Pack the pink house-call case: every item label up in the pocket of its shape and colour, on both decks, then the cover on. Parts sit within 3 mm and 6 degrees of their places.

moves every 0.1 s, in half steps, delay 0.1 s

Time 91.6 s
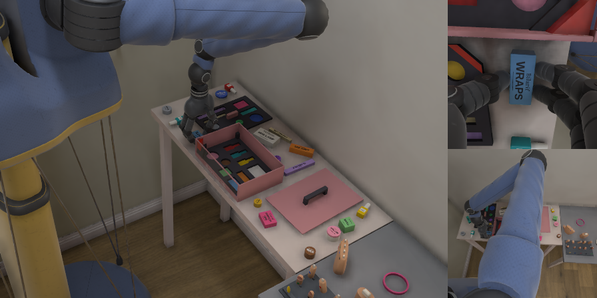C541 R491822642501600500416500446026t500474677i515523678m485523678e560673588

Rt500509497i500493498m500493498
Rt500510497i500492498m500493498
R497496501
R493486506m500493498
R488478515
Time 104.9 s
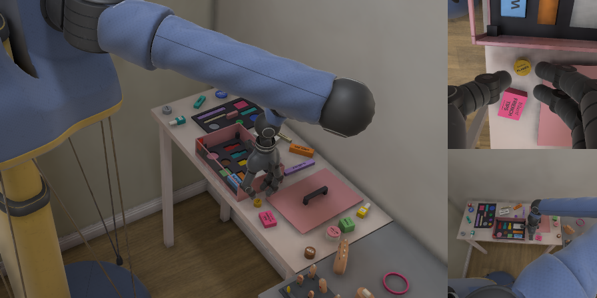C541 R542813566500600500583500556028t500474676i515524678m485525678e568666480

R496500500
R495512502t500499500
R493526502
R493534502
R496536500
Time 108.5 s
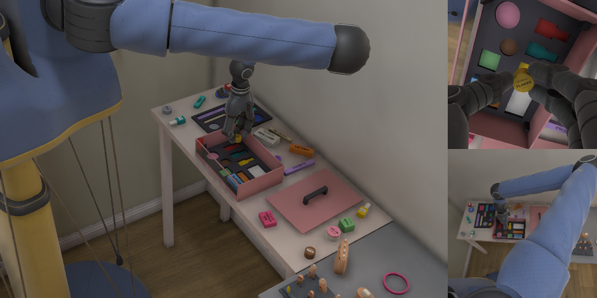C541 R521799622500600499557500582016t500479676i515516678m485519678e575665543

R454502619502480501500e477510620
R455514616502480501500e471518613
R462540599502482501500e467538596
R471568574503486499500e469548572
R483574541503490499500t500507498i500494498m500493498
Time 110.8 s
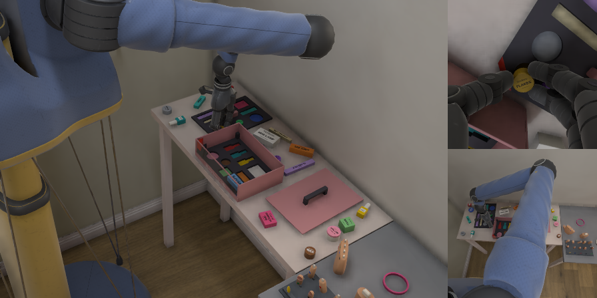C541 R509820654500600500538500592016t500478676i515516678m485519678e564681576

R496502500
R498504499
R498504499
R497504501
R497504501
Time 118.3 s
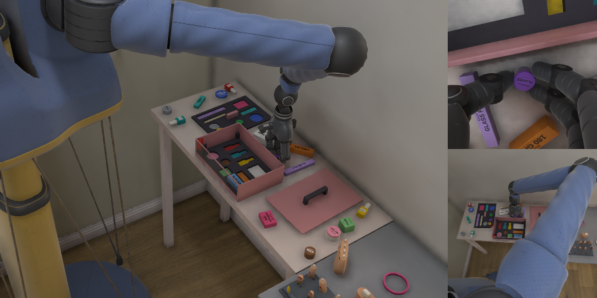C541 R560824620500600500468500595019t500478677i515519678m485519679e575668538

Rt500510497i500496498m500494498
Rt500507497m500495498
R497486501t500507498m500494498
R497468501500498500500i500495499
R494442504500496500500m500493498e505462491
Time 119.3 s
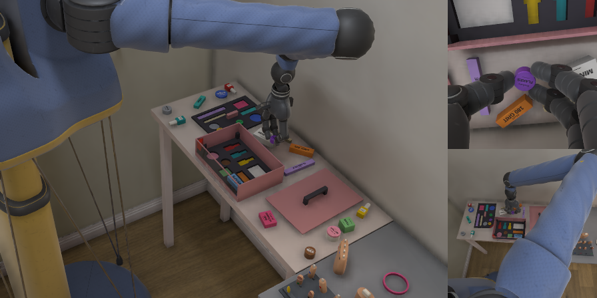C541 R553801627500600501455499589016t500480676i515519678m485519678e576653543

R416486584498472499500t500509497e484498601
R414494583499472502500e478502605
R414502583499470502500
R415510582500472500500
R424534568500476500500
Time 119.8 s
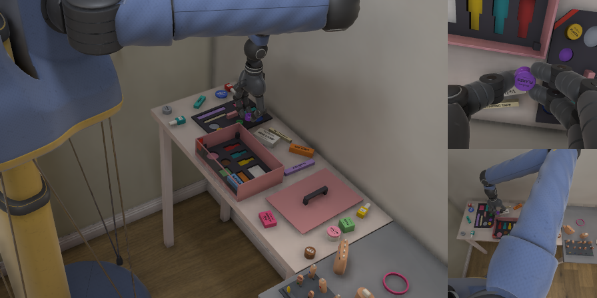C541 R530799650500600499432500573016t500480676i515519677m485519678e569655572

R441562555502478501500e465550577
R462574535502484501500e472550554
R483566517503490499500
R495552502503494499500
R499534497
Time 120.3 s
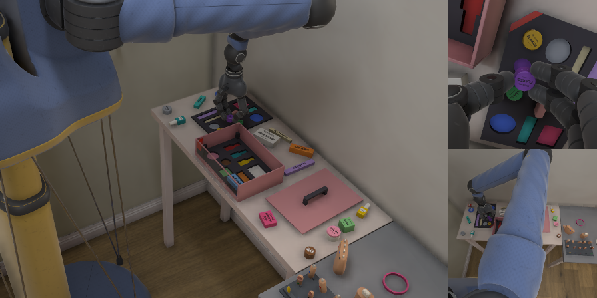C541 R519816661500600499421500561016t500480676i515519677m485519678e563667586

R498518499
hold
hold
R498498499
hold
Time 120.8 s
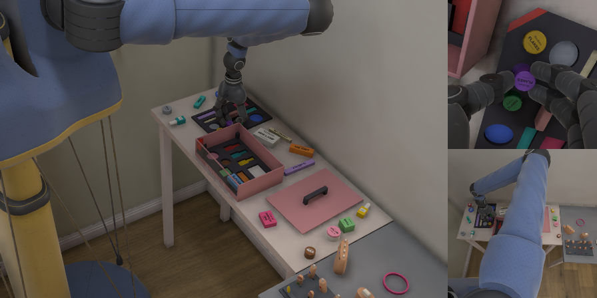C541 R519820661500600500421500561016t500480676i515519677m485519678e562669586

hold
hold
R496498499
hold
R498498499
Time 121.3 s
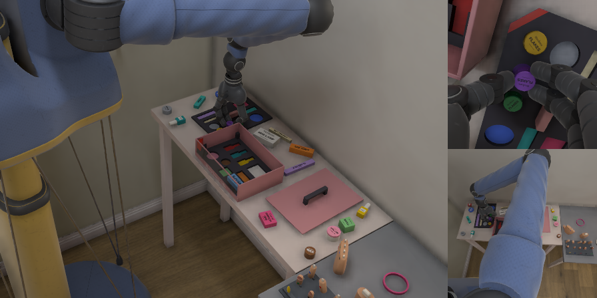C541 R519820661500600500421500561016t500480676i515519677m485519678e562669585

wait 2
R499500497
R500502496
R499504497
R498504499
R497504501
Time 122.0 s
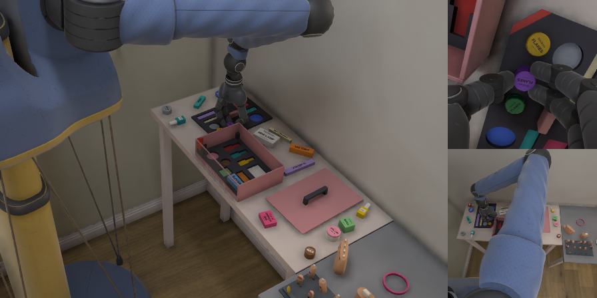C541 R519821660500600500421500561016t500480676i515519677m485519678e562670585

R497502501
hold
R498498499
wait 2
Rt500507498i500495499m500494498
Rt500502499i500498499m500498499
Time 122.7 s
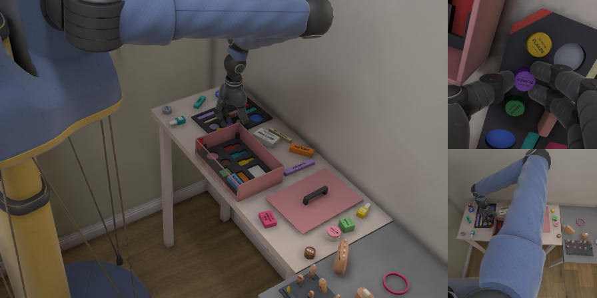C541 R519822660500600500421500561016t500480676i515519677m485518678e562670585

Rt500499500i500501500m500501500
Rt500498500i500502500m500502500
Rt500497500i500503500m500503500
Rt500497500i500503500m500503500
Rm500503500
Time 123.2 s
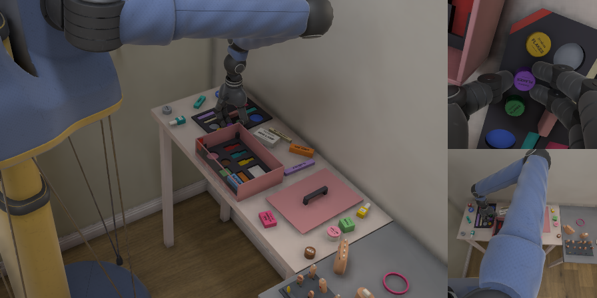C541 R519822660500600500421500561021t500477677i515521678m485521678e562670585

Ri500501500
R497494501
R497478501
R499454497m500501500e509468493
R507424492500504500500t500499500i500501500e514450484
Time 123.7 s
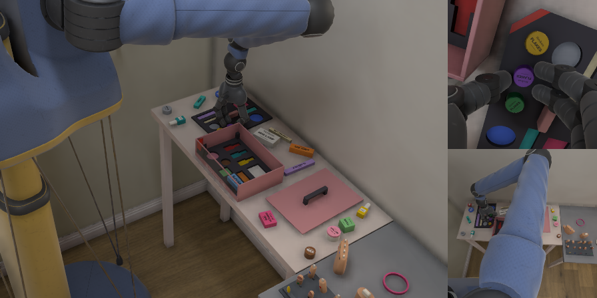C541 R520817660500600501421500561025t500475677i515523678m485524678e563667584

R519406483500508500500e521440467
R544406463500510500500e532436437
R568426442497512501500e534446419
R586454427497512501500e533462405
R597476421500514500500e529476398
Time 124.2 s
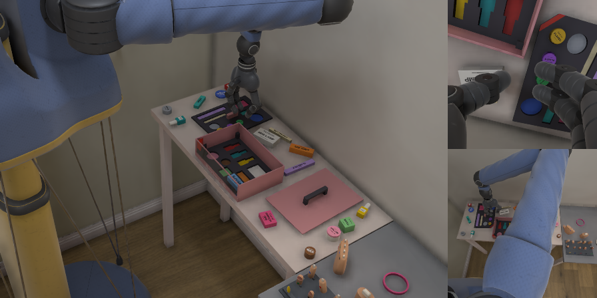C541 R535797648500600500427500569027t500475677i515524678m485524678e572650565

R596494418500516500500
R598498419498516499500
R595498420498514499500e513494411
R595500422498514499500
R595510422500514500500e506534398
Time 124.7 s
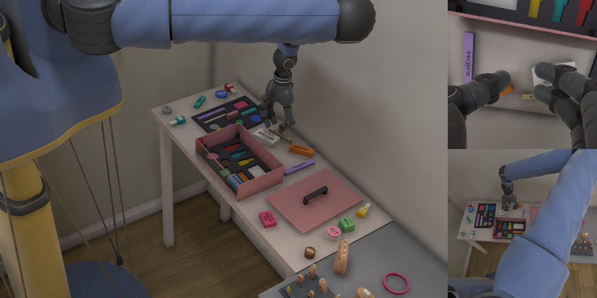C541 R563796626500600500438500578027t500475677i515524678m485524678e577648537

R588528424500512500500e502544407
R568556438499512497500e498544452
R544576463499510497500e497546490
R518568485
R504548495
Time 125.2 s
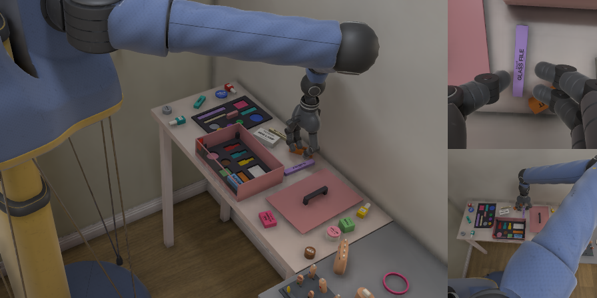C541 R579812612499600500445500584027t500475677i515524678m485524678e576660526

R496520499
R496504499501502498500
R496498499
hold
hold
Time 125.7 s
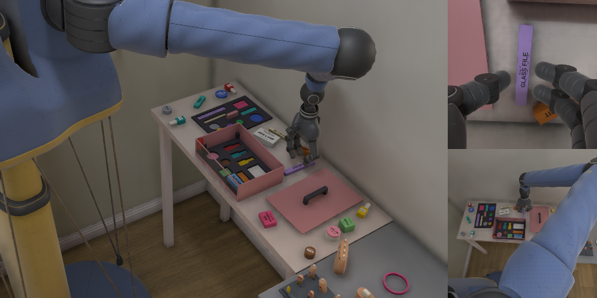C541 R579815611500600500446500584027t500475677i515524678m485524678e576662526

hold
R497496503
R497496503
hold
R496496500
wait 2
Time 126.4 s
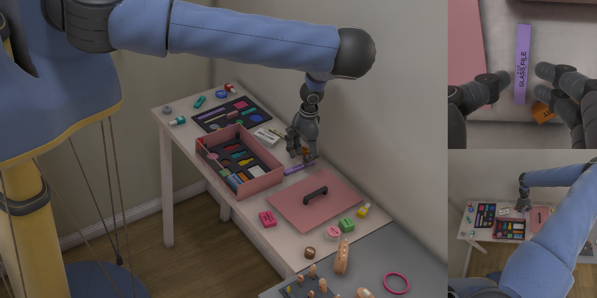C541 R579815612500600500446500584027t500475677i515524678m485524678e576662526

R498510499
R498524499500498500500
R498528499
R498528499
R496522499
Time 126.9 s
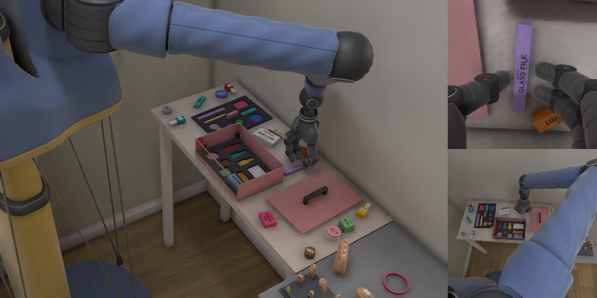C541 R579822612500600500445500584027t500475677i515524678m485524678e576666528

R498514499
hold
R497500501
hold
hold
hold
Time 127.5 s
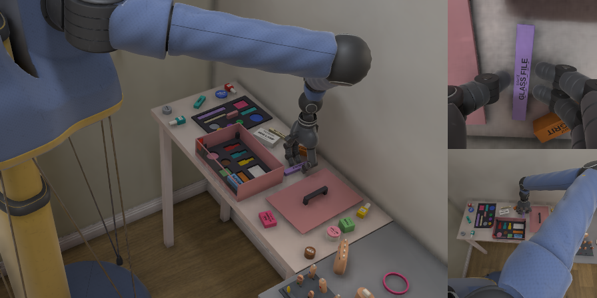C541 R579824612500600500445500584027t500475677i515524678m485524678e576668528

hold
R496496499
Re500496504
R498496499
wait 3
Rt500505500i500496500m500495500
hold
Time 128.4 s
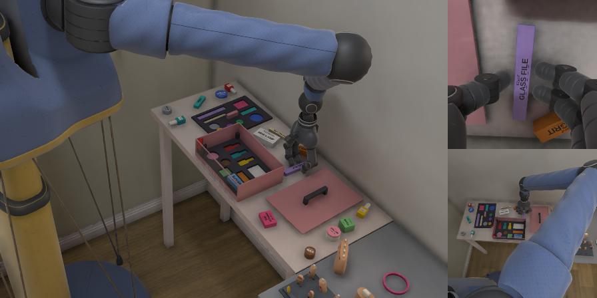C541 R579824612500600500445500584027t500475677i515524678m485524678e576667529

Rt500505500i500496500m500495500
Rt500505500i500495500m500495500
Rt500505500m500495500
Rt500501500i500499500m500499500
Rt500504498i500497499m500497498
Rt500508496i500495498m500494497
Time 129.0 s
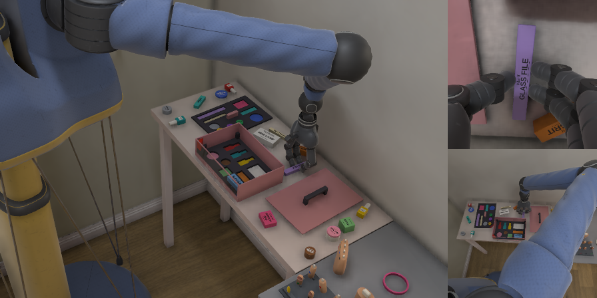C541 R579824612500600500445500584016t500480677i515519678m485518678e576667529

Rt500510496i500493497m500492497
hold
Ri500493497
Ri500493498
R496484499
R498464499
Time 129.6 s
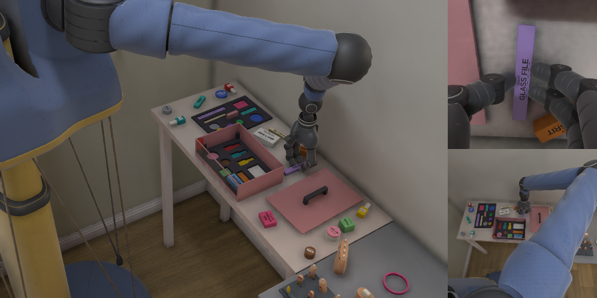C541 R579823612500600500445500584015t500481676i515518678m485518678e576666528

R493438506
R483414513
R466406528500498500500e504452506
R443416551e503460533
R422442572e500480564
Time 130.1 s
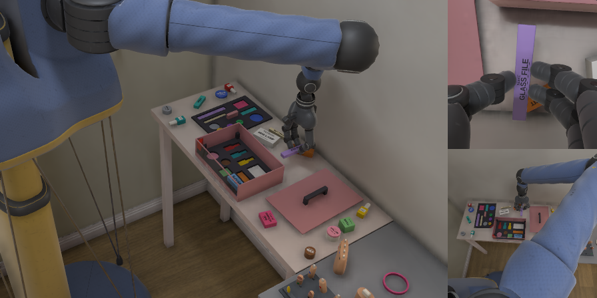C541 R572802618500600501444499583015t500481676i515518678m485518678e577655528

R413472581497498501500
R409490586
R404496586500498500500e488514596
R406498583500496500500
R406496583
